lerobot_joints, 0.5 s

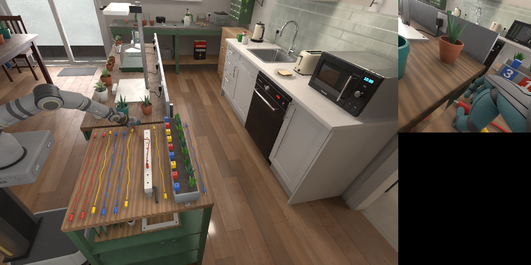R joints -8 63 24 79 -8 1 13, 568 311 810, -11 39 -91, 97 26 0, 12, tips 14 22 90, 14 57 92, 5 37 63. Torso joints 565. Base. Camera 696 -763 1595, 22 75 -63, 97 -24 6
{"j1.pos": -8.1, "j2.pos": 62.8, "j3.pos": 23.9, "j4.pos": 79.3, "j5.pos": -8.0, "j6.pos": 1.4, "j7.pos": 13.2, "grip.pos": 15, "thumb_x.pos": 14.0, "thumb_y.pos": 21.8, "thumb_z.pos": 90.4, "index_x.pos": 14.2, "index_y.pos": 57.0, "index_z.pos": 91.7, "middle_x.pos": 5.3, "middle_y.pos": 36.5, "middle_z.pos": 62.7, "t1.pos": 564.7, "forward.pos": 0.0, "left.pos": 0.0, "turn_left.pos": 0.0}

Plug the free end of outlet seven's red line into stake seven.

{"j1.pos": -5.8, "j2.pos": 64.5, "j3.pos": 25.2, "j4.pos": 79.1, "j5.pos": -9.2, "j6.pos": 0.9, "j7.pos": 11.8, "grip.pos": 16, "thumb_x.pos": 14.7, "thumb_y.pos": 21.7, "thumb_z.pos": 90.4, "index_x.pos": 13.8, "index_y.pos": 57.5, "index_z.pos": 91.5, "middle_x.pos": 5.3, "middle_y.pos": 36.6, "middle_z.pos": 62.9, "t1.pos": 564.7, "forward.pos": 0.0, "left.pos": -0.2, "turn_left.pos": 0.0}
